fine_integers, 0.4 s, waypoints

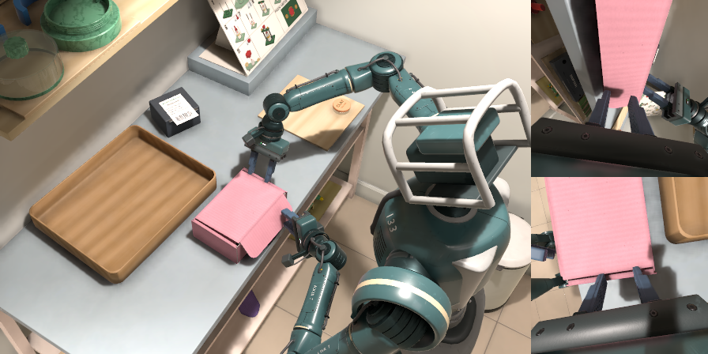R 525 -187 941, 5 36 -93, 99 -13 0, 44. L 401 -98 912, 76 -52 -37, 30 -23 93, 30. Base. Camera 63 827 2290, 25 -58 -77, -91 -42 1
52488,-18714,94099,-21565,-18902,-4122,4371,40108,-9827,91190,17884,9190,6444,3002,0,0,0

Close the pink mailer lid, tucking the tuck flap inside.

51697,-19025,95021,-21961,-18454,-4125,4378,38508,-9484,91469,17994,8876,6231,3001,-13,1,-1
